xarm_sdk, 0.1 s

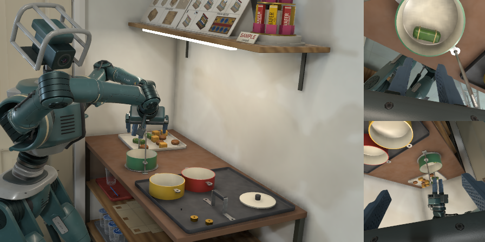R 399 -10 290, -22 68 -70, -95 -30 0, 110. L 250 347 154, -11 -17 -98, 84 -54 0, 36. Base. Camera 842 -1462 725, -21 94 -26, 97 23 5
right.set_servo_cartesian([398.7, -9.7, 290.1, -179.9, 45.8, -72.3])
right.set_gripper_position(850)
left.set_servo_cartesian([249.8, 347.3, 153.9, -180.0, 11.8, 57.4])
left.set_gripper_position(281)
base.move(0.0, 0.0, 0.0)

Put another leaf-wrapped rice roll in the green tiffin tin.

right.set_servo_cartesian([398.7, -9.6, 290.2, -179.9, 45.7, -72.3])
left.set_servo_cartesian([248.1, 359.1, 203.5, -180.4, 11.6, 54.7])
base.move(0.0, -0.1, 0.0)
